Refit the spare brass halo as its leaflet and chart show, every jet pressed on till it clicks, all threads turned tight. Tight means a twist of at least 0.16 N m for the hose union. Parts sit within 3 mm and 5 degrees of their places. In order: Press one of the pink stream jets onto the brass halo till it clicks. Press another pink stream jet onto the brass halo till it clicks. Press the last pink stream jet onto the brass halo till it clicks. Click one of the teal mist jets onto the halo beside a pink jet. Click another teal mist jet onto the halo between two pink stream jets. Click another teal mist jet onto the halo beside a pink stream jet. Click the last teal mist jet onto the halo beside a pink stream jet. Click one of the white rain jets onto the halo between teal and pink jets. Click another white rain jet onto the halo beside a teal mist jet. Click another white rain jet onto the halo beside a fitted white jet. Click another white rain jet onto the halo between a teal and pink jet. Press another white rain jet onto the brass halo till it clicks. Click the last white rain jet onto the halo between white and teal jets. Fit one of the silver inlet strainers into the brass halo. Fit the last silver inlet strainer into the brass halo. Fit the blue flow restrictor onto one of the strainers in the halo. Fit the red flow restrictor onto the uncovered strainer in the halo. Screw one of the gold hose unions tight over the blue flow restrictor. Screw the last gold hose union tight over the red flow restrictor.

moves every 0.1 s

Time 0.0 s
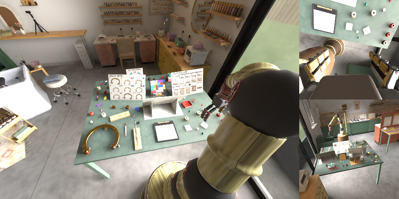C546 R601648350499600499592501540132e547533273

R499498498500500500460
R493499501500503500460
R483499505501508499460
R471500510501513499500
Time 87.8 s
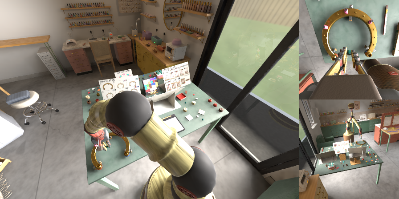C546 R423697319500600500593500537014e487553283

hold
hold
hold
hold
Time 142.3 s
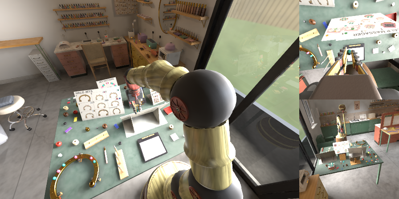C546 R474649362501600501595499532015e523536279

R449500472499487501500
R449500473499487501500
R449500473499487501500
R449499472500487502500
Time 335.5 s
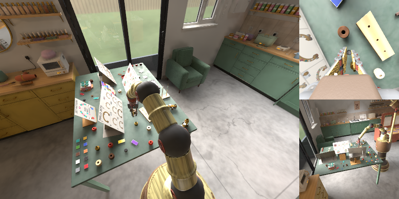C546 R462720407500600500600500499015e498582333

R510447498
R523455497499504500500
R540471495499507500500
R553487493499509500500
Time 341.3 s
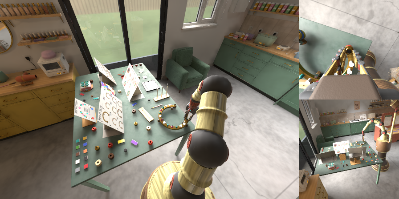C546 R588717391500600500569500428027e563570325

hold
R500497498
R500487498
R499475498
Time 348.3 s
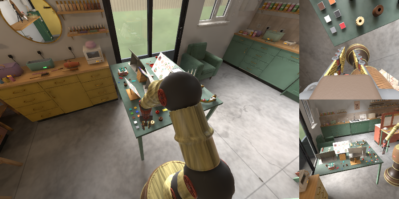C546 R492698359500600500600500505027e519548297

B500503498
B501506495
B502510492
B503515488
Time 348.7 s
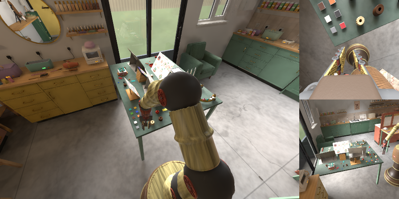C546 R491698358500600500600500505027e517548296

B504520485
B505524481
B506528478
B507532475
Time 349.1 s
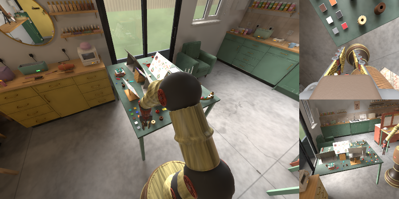C546 R491698359500600500600500505027e518548296

B508536472
B509540468
B509544465
B510547462
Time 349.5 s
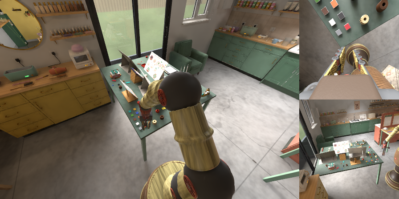C546 R491698359500600500600500505027e516548296

B511551460
B512554457
B513557455
B514560453
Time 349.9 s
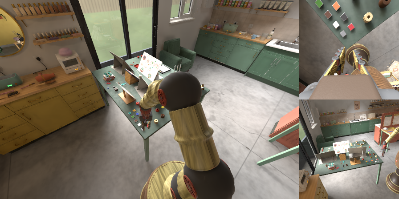C546 R491698359500600500600500505027e518548297

B515563451
B515565448
B516567446
B516569445
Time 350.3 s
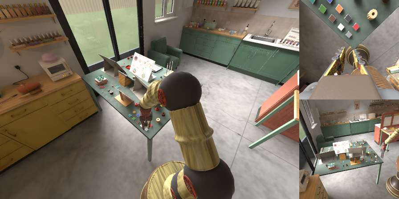C546 R491698359500600500600500505027e516548296

B517571444
B517573443
B518574442
B518575441
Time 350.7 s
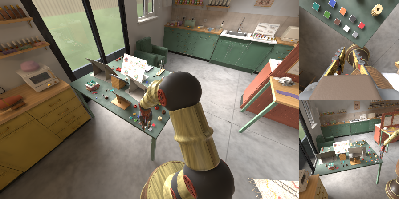C546 R491698359500600500600500505027e518548297

B518575440
B518576439
B518576439
B518576440
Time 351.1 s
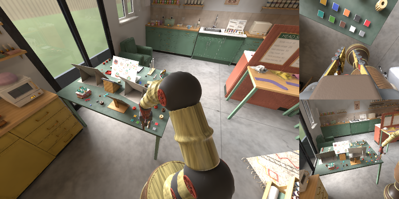C546 R491698359500600500600500505027e518548297

B518576440
B518575441
B518574441
B518573442
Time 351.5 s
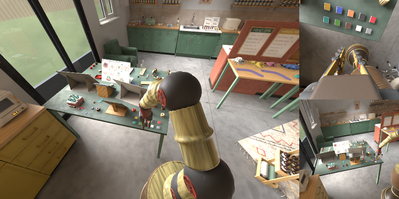C546 R492698359500600500600500505027e516548297

B517572443
B517571444
B516569446
B516566448
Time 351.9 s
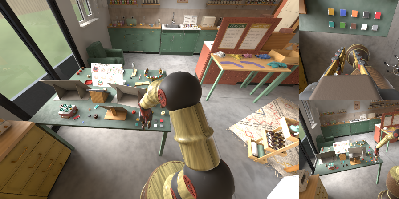C546 R492698359500600500600500505027e519548297

B515564449
B514562451
B513559453
B513555456
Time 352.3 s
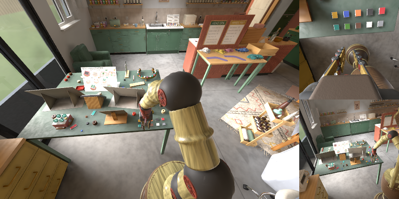C546 R492698359500600500600500505027e519548297

B512552458
B511550461
B510546464
B509542467
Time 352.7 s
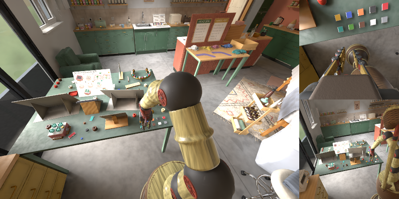C546 R492698359500600500600500505027e517548296

B508539470
B507535473
B507530476
B506526479
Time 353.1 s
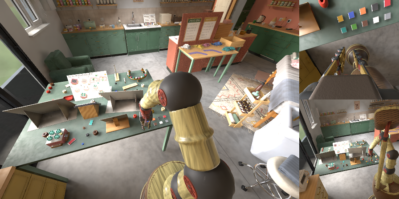C546 R492698359500600500600500505027e519548297

B504522482
B503518486
B503513490
B502509493
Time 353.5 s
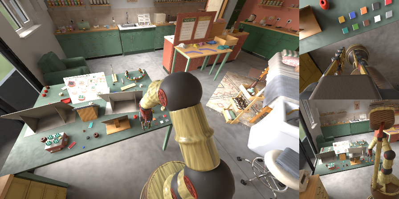C546 R492698359500600500600500505027e519548296

hold
hold
hold
R488499496500497500500
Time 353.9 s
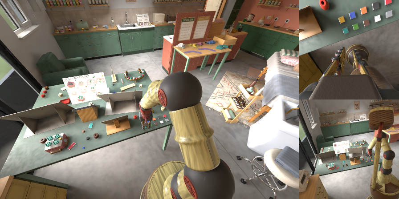C546 R492698359500600500600500505027e519548296

R471500493500494500500
R456500491500492500500
R449499489500491500500
R447500487500490500500
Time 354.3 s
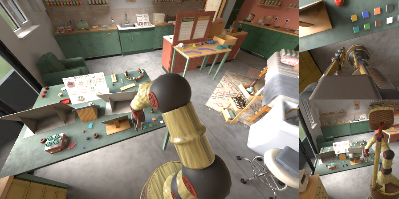C546 R476698355501600500599499515027e511549296

R446500488500489501500
R446500488500489501500
R446499488500490501500
R446499488499490501500
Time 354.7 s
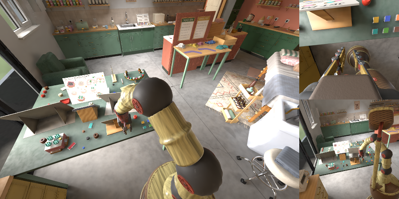C546 R453699350501600501595498530027e500553296

R446500488499489502500
R446500488500489502500
R446499488500489501500
R446499488500489501500
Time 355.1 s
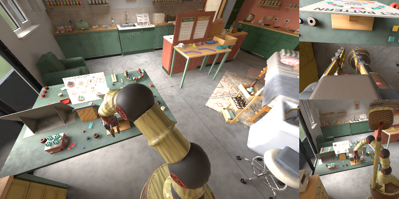C546 R430699346501600501590499545027e488557296

R446500488500490501500
R447500489500490501500
R447500489499489501500
R446499489499489502500
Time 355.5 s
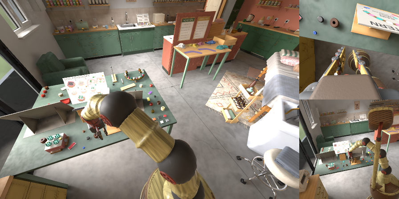C546 R407700341501600500582499558027e475565296

R446499488500489502500
R446499488500490501500
R447500487500490501500
R447500488500490501500
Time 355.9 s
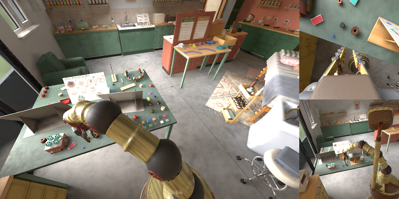C546 R384701336501600500572499570027e463574295

R448501488500489501500
R452510490500490501500
R461521492500492501500
R478531495
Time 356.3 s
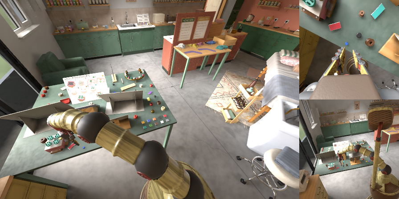C546 R365704333501600500562499578027e450589294

R494533498
R503527500
R504517500
R502510500
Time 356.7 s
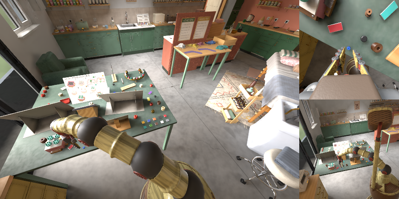C546 R362717332501600500561500580027e447597295

R501506499
hold
hold
hold
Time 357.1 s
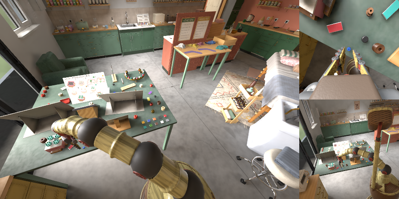C546 R361719332500600500561500579027e446598295

hold
hold
R502509499
R503520498
R504526497
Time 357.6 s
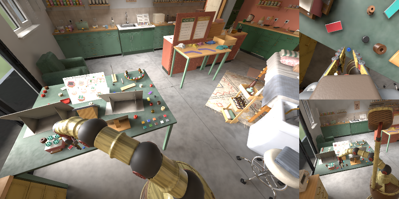C546 R362724332501600500561500579027e445600296

R502520498
R502513498
R502506499
R502501499
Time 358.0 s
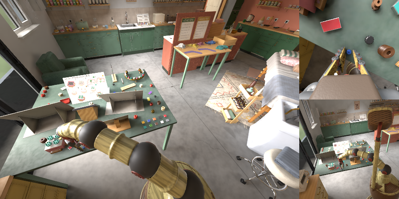C546 R362731331501600500561500579027e444604296

hold
R501498500
R501498500
hold
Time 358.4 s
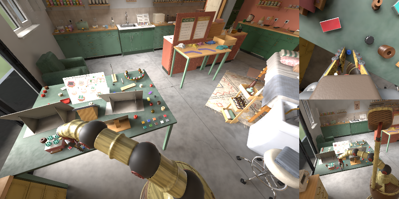C546 R362731331500600500561500579027e444605296

hold
R501498499500500501485
hold
hold
hold
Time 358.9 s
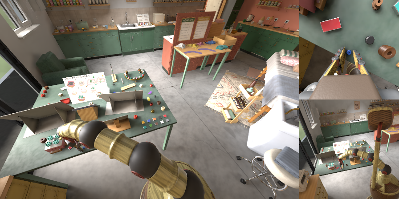C546 R362732331500600500561500579027e444604296

hold
hold
hold
hold
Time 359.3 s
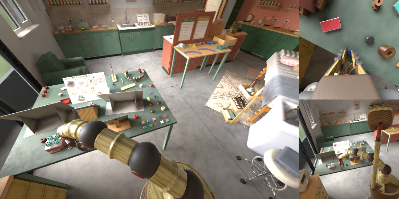C546 R362732331500600500561500579016e444604296

hold
R502497500500500500496
R502491500
R502481499
R501470499
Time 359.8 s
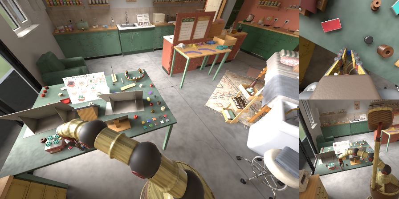C546 R362730331500600500561500579016e445602296

R502462499
R502455500
R504449500
R511449501500501499500
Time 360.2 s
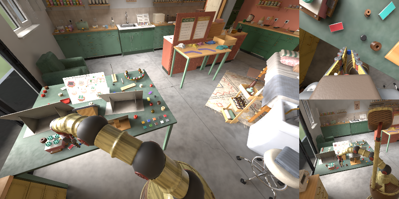C546 R363711331499600500561500579016e449591294

R521452502500502499500
R533459504500503499500
R542466506500503500500
R546471506500504500500
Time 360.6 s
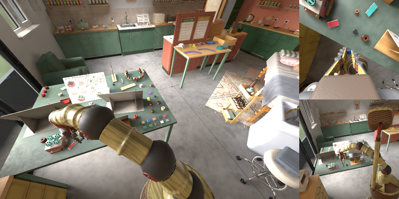C546 R372696333500600500563500578016e460575293

R547473506500504499500
R541475506500504499500
R534480504499503499500
R525486503499503499500
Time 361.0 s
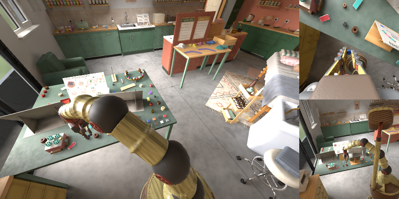C546 R390684335499600500568501574016e472563291

R516492502
R508495501
hold
R502497499
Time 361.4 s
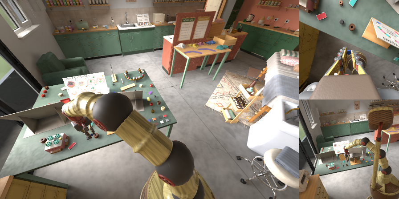C546 R394683336500600500569500573016e475561291

hold
hold
hold
hold
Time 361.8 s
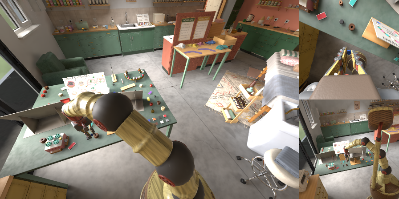C546 R395682336500600500569500573016e475560291

B500498502
B499494505
B497489509
B496484513
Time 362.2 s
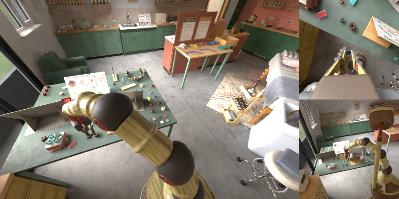C546 R395683336500600500569500573016e476560291

B495480517
B494475521
B493471525
B492466529
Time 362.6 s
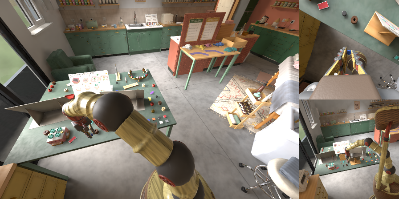C546 R395682336500600500569500573016e476560291

B492462532
B491458535
R502498500 B490455538
B489451542
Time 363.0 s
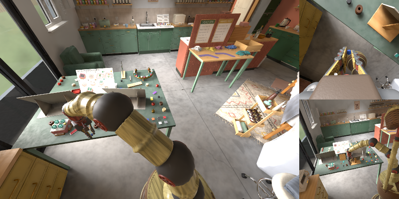C546 R395682336500600500569500573016e476560291

B489447545
B488443548
B488440550
B487437552
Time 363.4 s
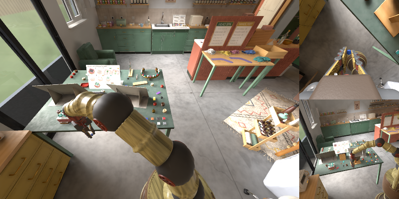C546 R395682336500600500569500573016e476560291

B487435554
B487433557
B487430559
B486428560
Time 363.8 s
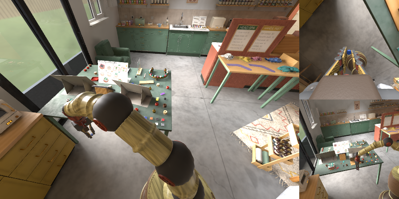C546 R395683336500600500569500573016e473560292

B485427561
B485426562
B485425563
B486424564
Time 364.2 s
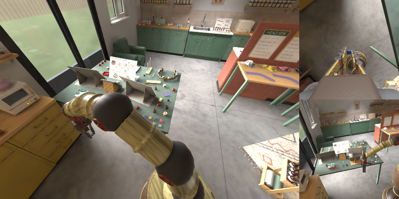C546 R395682336500600500569500573016e472561292

B486423564
B485423564
B485424564
B486424564
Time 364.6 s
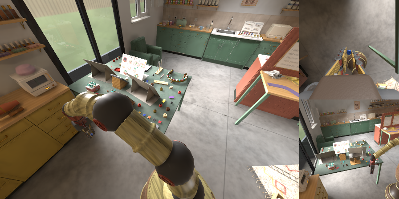C546 R394682336500600500569500573016e472561292

B486425563
B485426562
B485427561
B486429560
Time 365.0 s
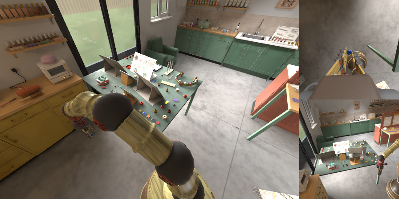C546 R394683336500600500569500573016e472561292

B487431558
B487433556
B487435554
B487438552
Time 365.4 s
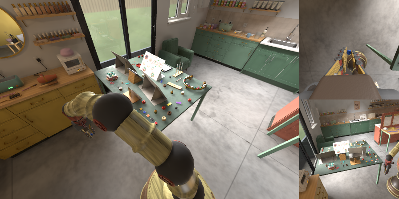C546 R394683336500600500569500573016e474561291

B488442549
B489445546
B489448544
B489451541
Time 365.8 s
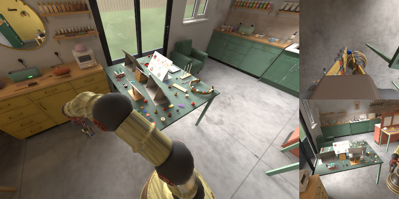C546 R394683336500600500569500573016e472561292

B490455537
B491459534
B492464531
B493468528
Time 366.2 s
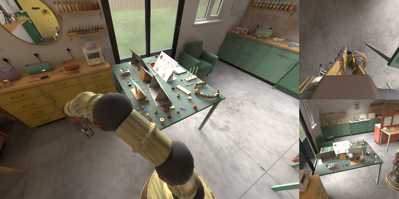C546 R394683336500600500569500573016e473561291

B494472524
B495476520
B496481516
B496486512
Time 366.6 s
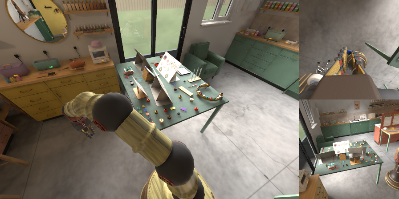C546 R394683336500600500569500573016e474561291

B497490508
hold
B500497501
B500496500
